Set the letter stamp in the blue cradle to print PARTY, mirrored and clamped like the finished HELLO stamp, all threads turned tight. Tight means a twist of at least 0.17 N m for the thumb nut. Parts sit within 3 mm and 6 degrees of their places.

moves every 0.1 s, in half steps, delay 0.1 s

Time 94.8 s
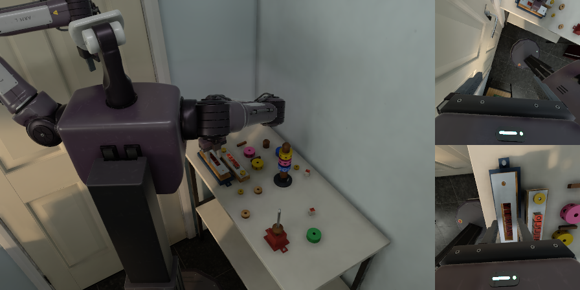C543 R485790535500600500587500549041e538692492 L401661507500600500570500429110e341594457

hold
R500500503
R503502505
R502502504
R500504500
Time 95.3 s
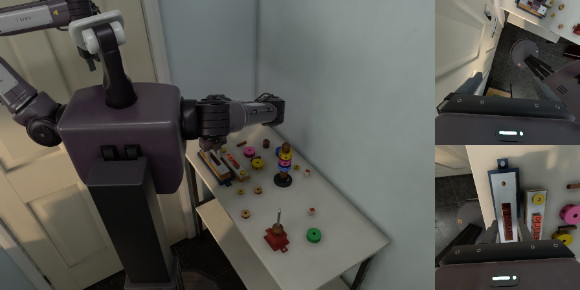C543 R485790536500600500587500549041e538692492 L401661507500600500570500429110e342594457

R500508497
R500510497
R500510497
R500512497
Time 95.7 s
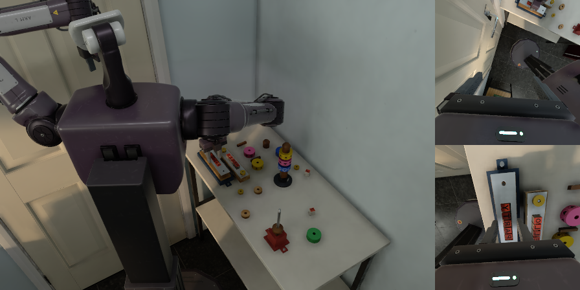C543 R485791536499600500587500549041e538692492 L401661507500600500570500429110e342594457

R500514497
R500498500500500500500
R501498498
hold
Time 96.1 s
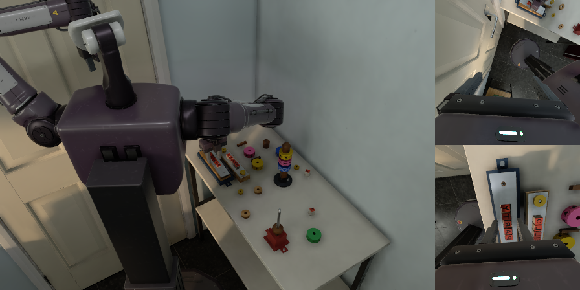C543 R485792536499600500587501549041e537693492 L401661507500600500570500429110e342594457

R498498496
hold
hold
hold
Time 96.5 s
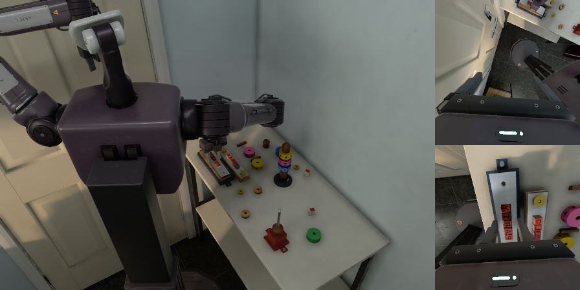C543 R485792536499600500587501549041e538693492 L401661507500600500570500429110e342594457

R500496497
R500492497
R500492500
R500494500
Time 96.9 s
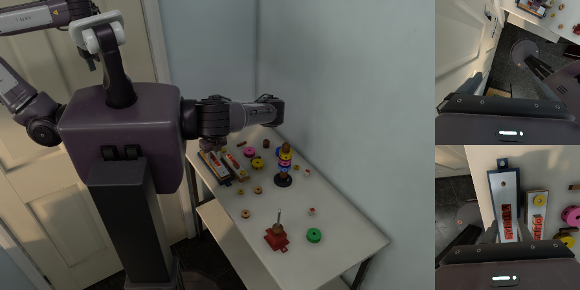C543 R485792536499600500587501549041e538692492 L401661507500600500570500429110e342594457

hold
hold
R500498497
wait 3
R500500497494500495500
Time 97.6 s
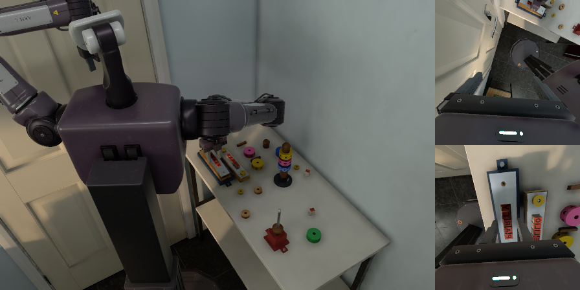C543 R485791536499600500587501549041e538692492 L401661507500600500570500429110e342594457

R498502496481500489500
R495502496479498487500
R497504497
R500508497498500499500
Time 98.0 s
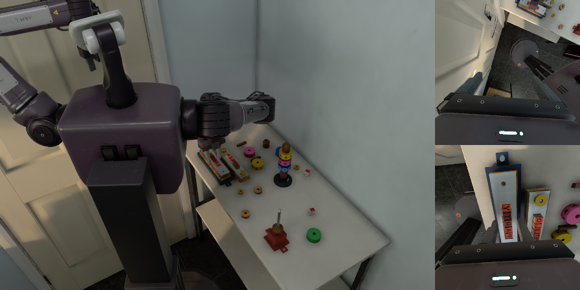C543 R485792536506599489587500549041e531693497 L401661507500600500570500429110e342594457

R500512497
R501498496
hold
hold
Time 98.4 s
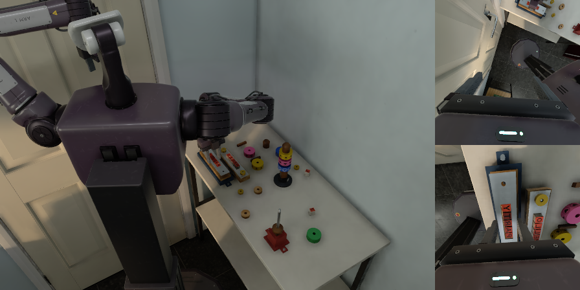C543 R485792535506599489587500549041e530693498 L401661507500600500570500429110e341594457

hold
hold
hold
R498494499
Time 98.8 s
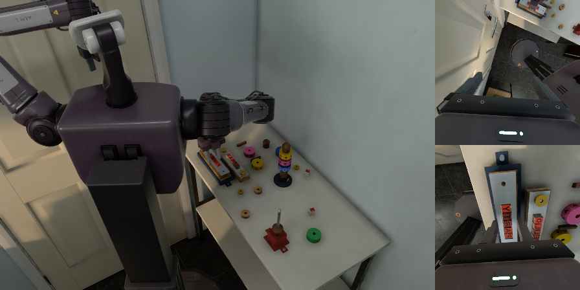C543 R485792535506599489587500549041e530693497 L401661507500600500570500429110e341594457

R498492499e498488509
R498492499e496486510
Re498490509
R500496497
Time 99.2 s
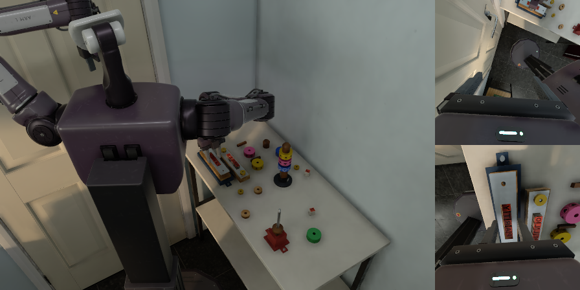C543 R485791536506599489587500549041e530691499 L401661507500600500570500429110e341594457

hold
hold
hold
hold
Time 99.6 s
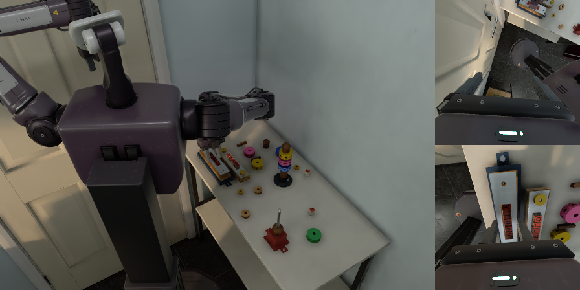C543 R485791536506599489587500549041e531691499 L401661507500600500570500429110e342594457

hold
R500500497
R500504497500502500500
R501506498
R500508500500502500500
R498510499
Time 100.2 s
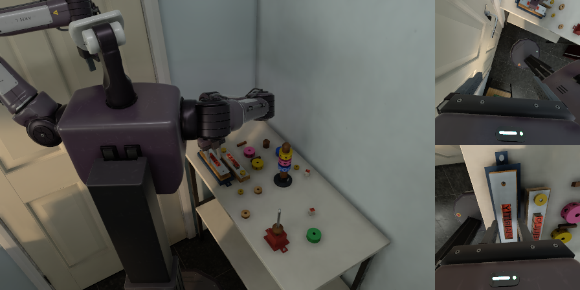C543 R485792536506599489588500548041e530691499 L401661507500600500570500429110e342594457

R500510497
R500510497
R500512497
R500512497
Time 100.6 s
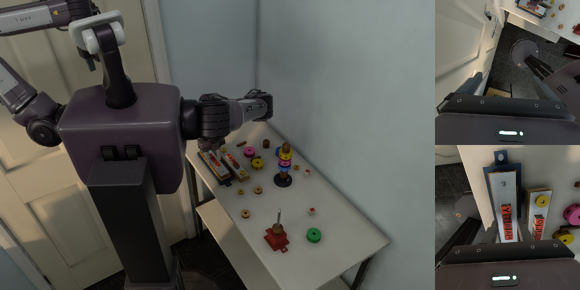C543 R485794536506599488588500548041e529692499 L401661507500600500570500429110e342594457

R501498498
hold
hold
hold
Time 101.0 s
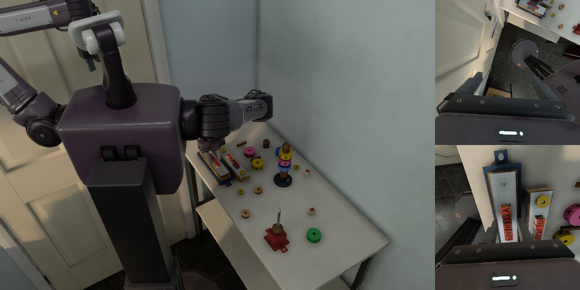C543 R485794536506599489588500548041e529692499 L401661507500600500570500429110e342594457

hold
hold
hold
R500502497
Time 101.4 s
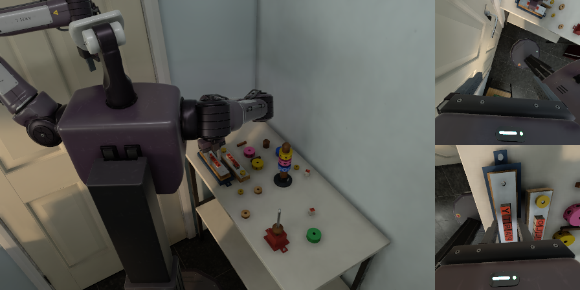C543 R485794536506599489588500548041e529692499 L401661507500600500570500429110e342594457

R500504497
R500506497
hold
hold
R501502496
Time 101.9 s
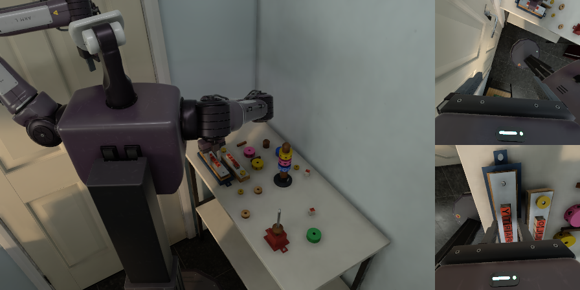C543 R485795536506599490588500548041e529692498 L401661507500600500570500429110e342594457

hold
R501504496
hold
hold
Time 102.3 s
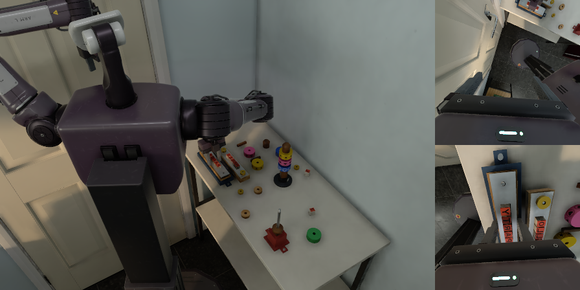C543 R485796536505599490588500548041e529693498 L401661507500600500570500429110e342594457

R500502497
hold
R500502497
R501504496
R500504497
hold
R501504496
hold
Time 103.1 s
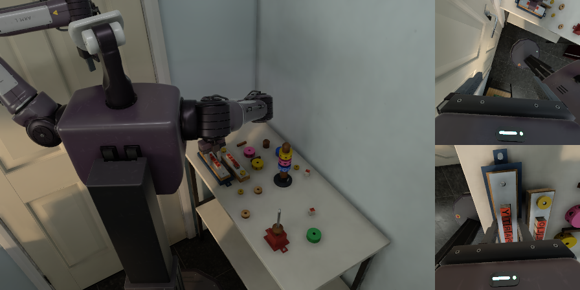C543 R485796536506599490588500548041e529693498 L401661507500600500570500429110e342594457

R500504494
hold
R498504496
R497504497
R498504499
hold
R500504500
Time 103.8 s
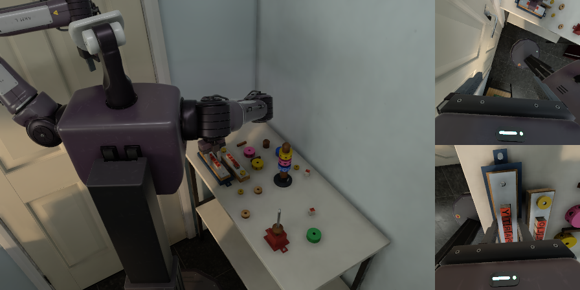C543 R485796536506599490588500548041e529693498 L401661507500600500570500429110e342594457

hold
R503504500
hold
R504502498
hold
R504504495
hold
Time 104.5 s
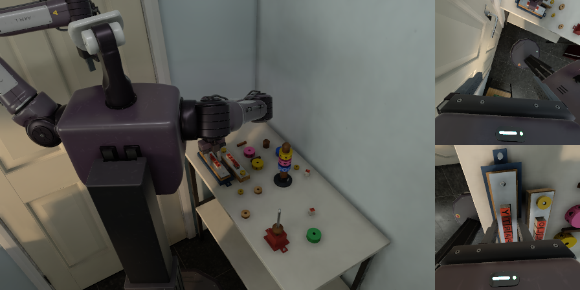C543 R485796536506599489588500548041e529693498 L401661507500600500570500429110e342594457

R504502493
R502504491
R499504492
hold
R498504490
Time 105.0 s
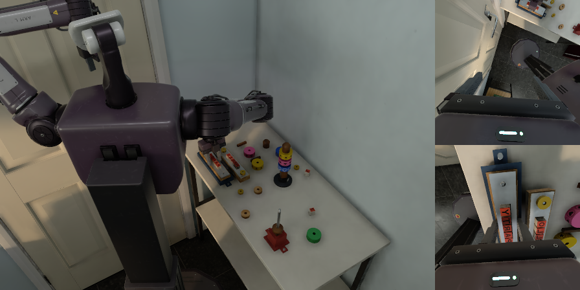C543 R485796536506599490588500548041e529693498 L401661507500600500570500429110e342594457

R496504489
R495504490
R495506493
hold
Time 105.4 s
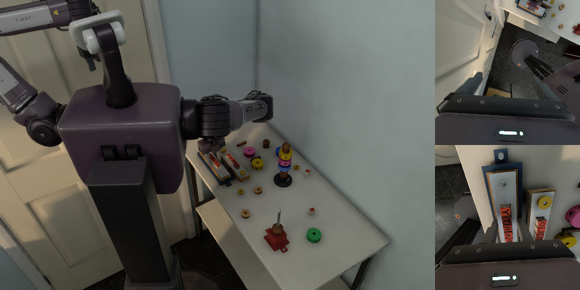C543 R485796535506599490588500548041e529693498 L401661507500600500570500429110e342594457

R495504496
R496504499
hold
R496506502
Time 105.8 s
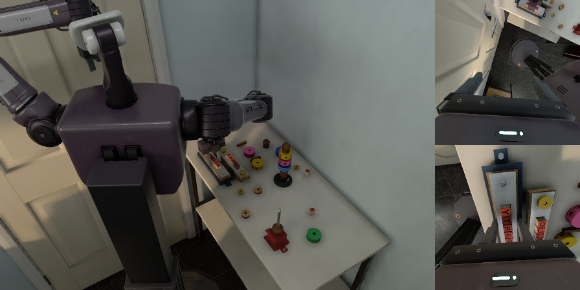C543 R485796535506599489588500548041e529693499 L402661507500600500570500429110e342594457

R499504504
hold
R500504506
R503504505
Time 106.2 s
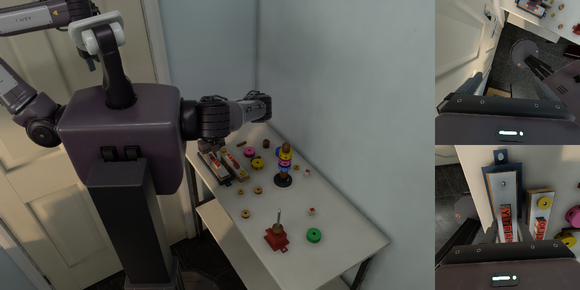C543 R485796536506599489588500548041e528693499 L401661507500600500570500429110e342594457

R506504502
R507502498
R508502497
R511502496
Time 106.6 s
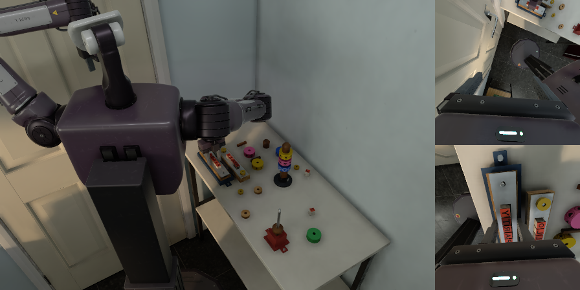C543 R485796536506599489587500548041e528693499 L401661507500600500570500429110e342594457

R510504495
R511502491
R512504489
R511504491
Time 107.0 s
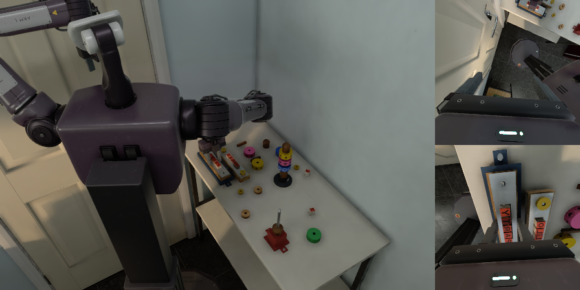C543 R486796536505599489587500549041e530693498 L401661507500600500570500429110e342594457

R512504489
R509504492498500499500
R505506494498498499500
R505508494498496499500
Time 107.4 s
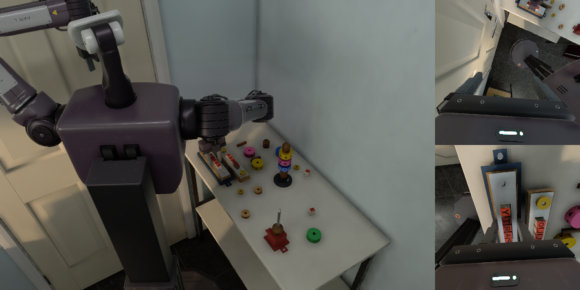C543 R486796536505599490587500549041e530693498 L401661507500600500570500429110e342594457

hold
R505506494
R505506494498498499500
R505506491
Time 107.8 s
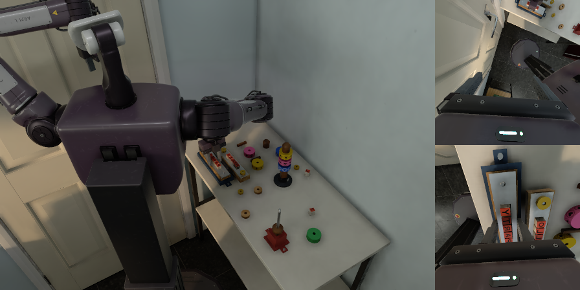C543 R486796536505599490587500549041e530693498 L401661507500600500570500429110e342594457

R503504487
hold
R502504486
R500504484497500500500
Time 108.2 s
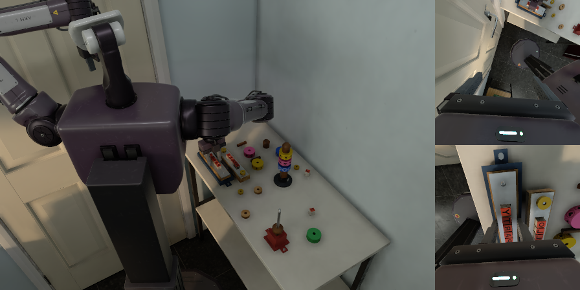C543 R485796536506599490587500549041e530693498 L401661508500600499570500429110e342594457

R499504483
R499506483
R496506483
R496506486
R496506489497498500500
R499506492
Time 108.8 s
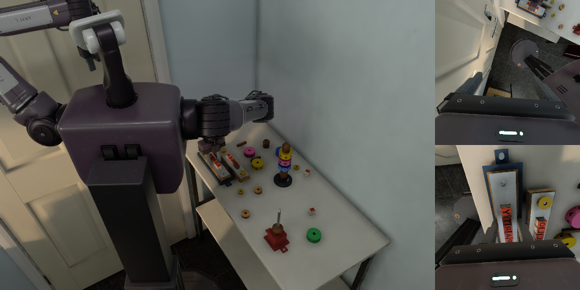C543 R485796535506599490587500549041e530693498 L401661507500600500570500429110e341594457

R500506494
R500506497
R500506497498502499500
R501504498498506499500
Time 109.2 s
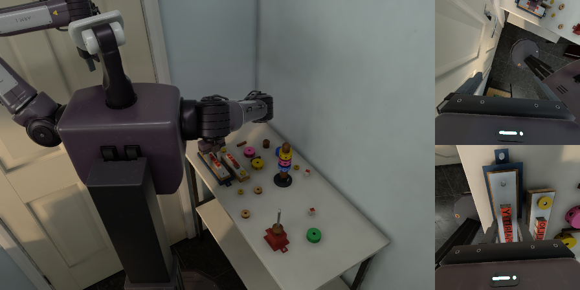C543 R485796535506599490587500549041e529693498 L401661507500600500570500429110e342594457

hold
R500506497498504499500
R498504499500504500500
R497504500
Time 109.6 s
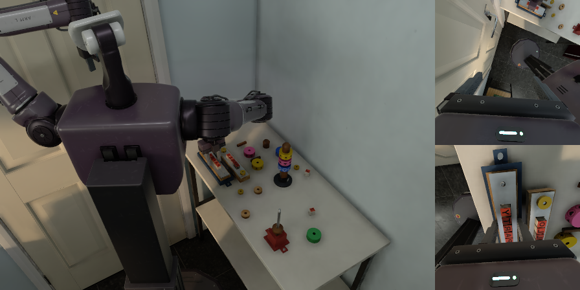C543 R485796536506599489588500548041e529693499 L401661507500600500570500429110e342594457

hold
R497504503
R498504506
R498506506
R498504506
R499504507
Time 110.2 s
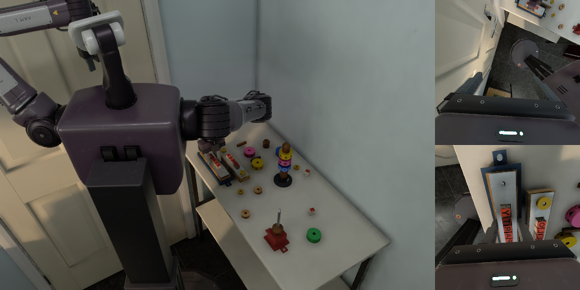C543 R485796536506599489588500547041e528693499 L401661507500600500570500429110e342594457

R501504508
R503504508
R504504511
R505504510
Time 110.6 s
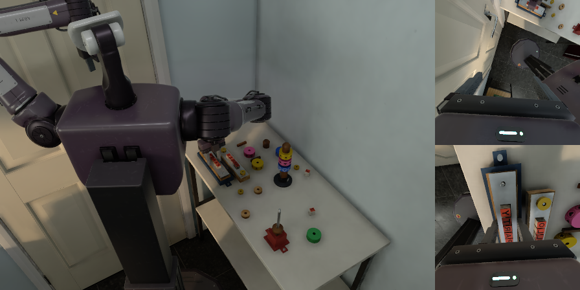C543 R485796536506599489588500548041e528693499 L401661507500600500570500429110e342594457

R505502504501502498500
R504502501501500498500
hold
R503498497500498500500
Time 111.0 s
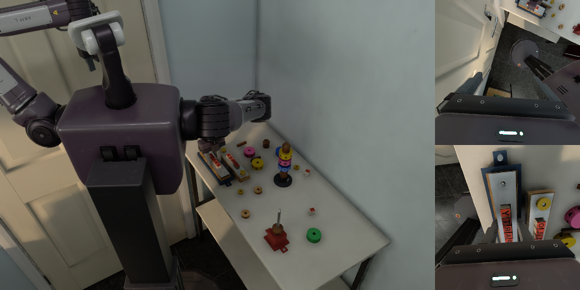C543 R485796536506599489588500548041e528693499 L401661507500600499570500429110e342594457

R503496497500496500500
R498494496502496501500
R501498496
R501502496
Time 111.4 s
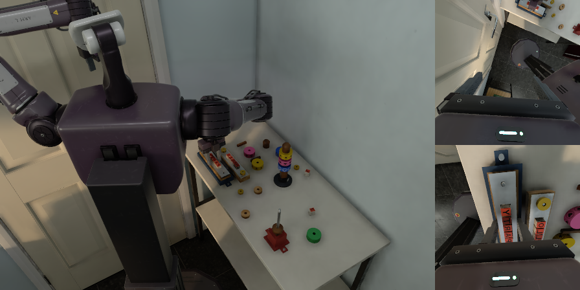C543 R485796536506599489587500550041e529693499 L401661507500600500570500429110e342594457

R501506496501502498500
R501506498501504498500
R501508496
R501508496498502499500
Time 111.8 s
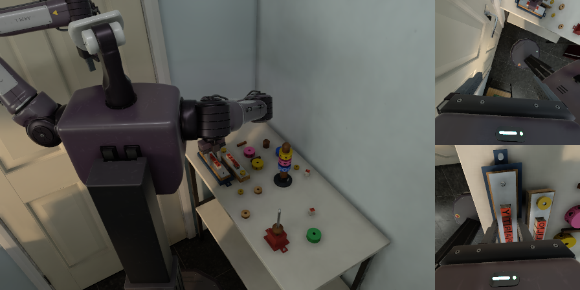C543 R485796536506599490587500548041e529693499 L401661507500600500570500429110e342594457

R501506496
hold
R501504496500500500500
R501504496500498500500
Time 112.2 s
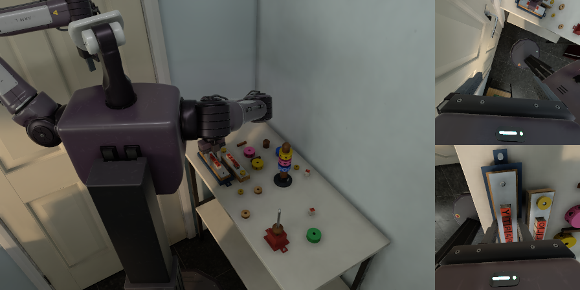C543 R485796536506599489588500548041e529693499 L401661507500600500570500429110e342594457

hold
R504504495
R504504495498498499500
R505504494
hold
R509504492
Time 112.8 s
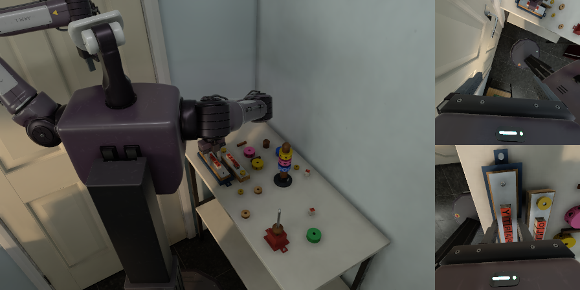C543 R485796536506599489587500549041e529693499 L401661507500600500570500429110e342594457

hold
R511504491
R511504488
R512504486
R513504485
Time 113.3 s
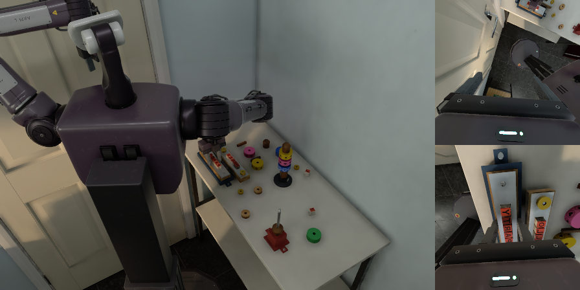C543 R486796536506599490587500549041e530693498 L401661508500600500570500429110e342594457

R514506481
R512506484498498499500
R508508485497500500500
R505510488
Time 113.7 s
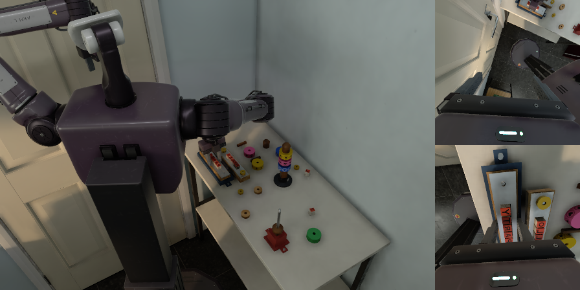C543 R486796536505599491587500549041e531693498 L401661508500600499570500429110e341594457

R502508491498502499500
R502506494
R501504496497500500500
R501504498497498500500
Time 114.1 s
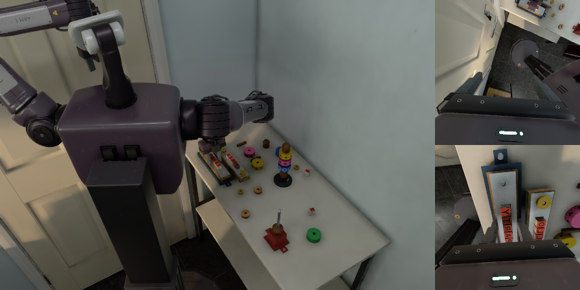C543 R486796536505599491587500549041e530693498 L401661507500600500570500429110e342594457

R501504498497496500500
hold
R500506497
hold
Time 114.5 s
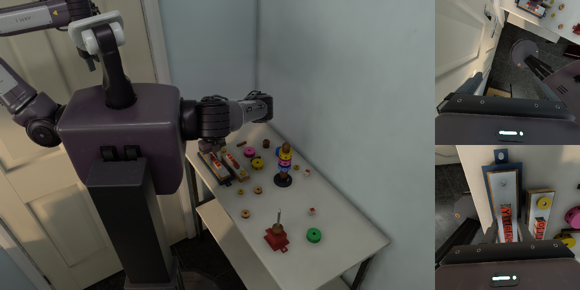C543 R486796536506599490587500549041e529693498 L401661507500600500570500429110e342594457

R500504494
R497504495
R495504493
hold
R492504493
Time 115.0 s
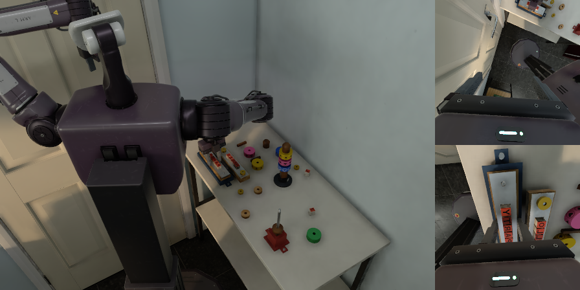C543 R485796536506599490587500550041e529693498 L401661507500600500570500429110e342594457

R490504494
hold
R490504496
R489504498
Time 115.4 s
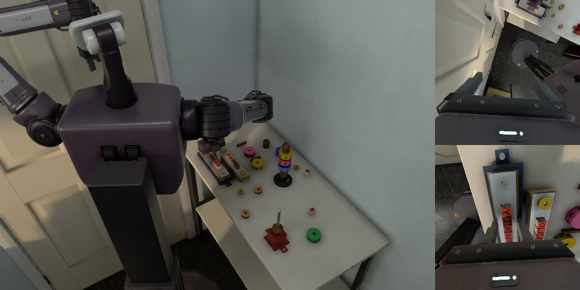C543 R485796536506599490587500550041e529693498 L402661507500600500570500429110e342594457

hold
R490506499
R492504501
hold
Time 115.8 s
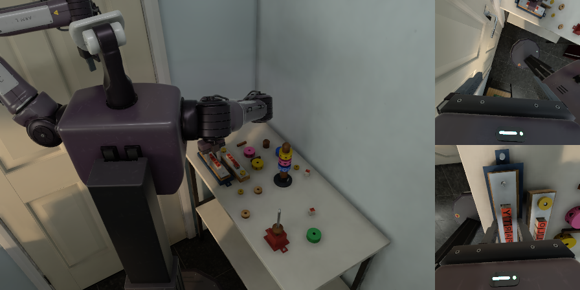C543 R485796536506599490587500549041e529693499 L402661507500600500570500429110e342594457

R489504501
R490504502
R492504501
R492502501
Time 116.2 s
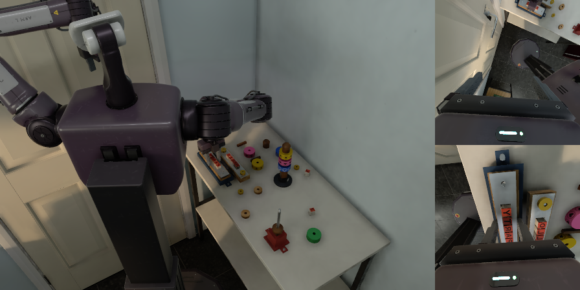C543 R485796536506599489587500549041e528693499 L402661507500600500570500429110e342594457

hold
R493502502
R494504500
R493504499
R493502499
hold
R494502498
R493504496
R493504499
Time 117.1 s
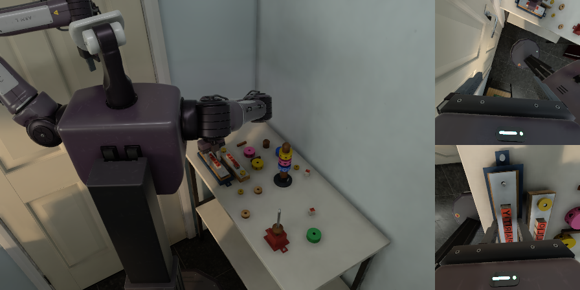C543 R485796536506599489587500550041e528693499 L402661507500600500570500429110e342594457

hold
R493502496
R493504499
hold
hold
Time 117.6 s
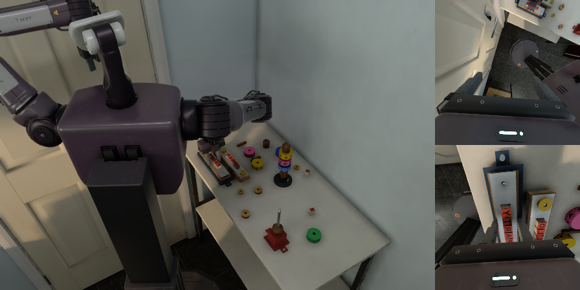C543 R485796536506599489587500550041e528693499 L402661507500600500570500429110e342594457

R496504499
hold
R496502499
hold
R498504499
R500504497
R498502496
hold
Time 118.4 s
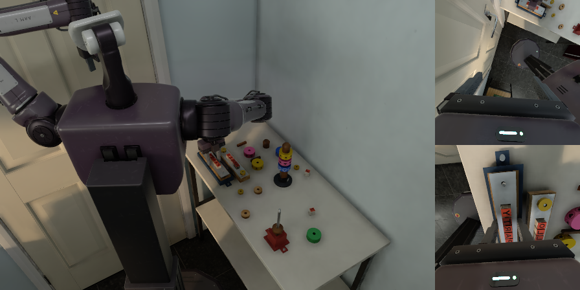C543 R485796536506599489587500550041e528693499 L401661507500600500570500429110e342594457

R498504493
hold
hold
hold
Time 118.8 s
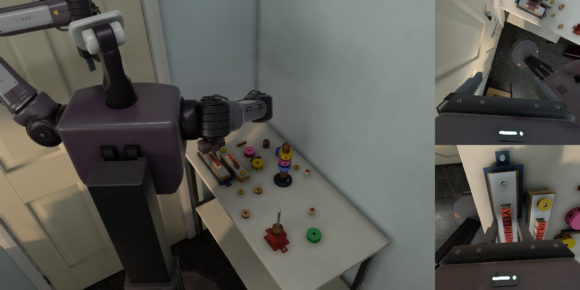C543 R485796536506599490587500550041e529693499 L401661507500600500570500429110e342594457

R500498497500500500500
hold
hold
hold
R498498499500500500517
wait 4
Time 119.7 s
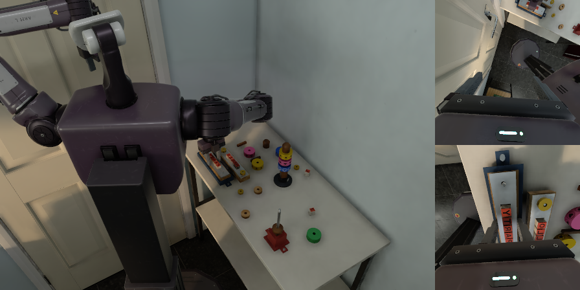C543 R485796536506599490587500550042e529693499 L401661507500600500570500429110e342594457

hold
R500498497500500500487
R501482493
R505464486502498501500
